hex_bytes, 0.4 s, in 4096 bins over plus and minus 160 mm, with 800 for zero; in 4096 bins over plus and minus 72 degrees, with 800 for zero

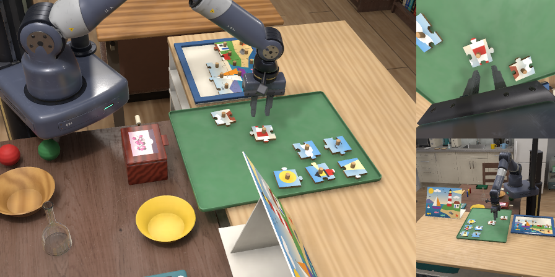R 181 946 1192, 0 100 1, -99 0 -11, 30. Base. Camera 1011, 2 66 75, 100 -3 0

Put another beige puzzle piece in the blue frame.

96879B8B97FA8098B4BB2800800800
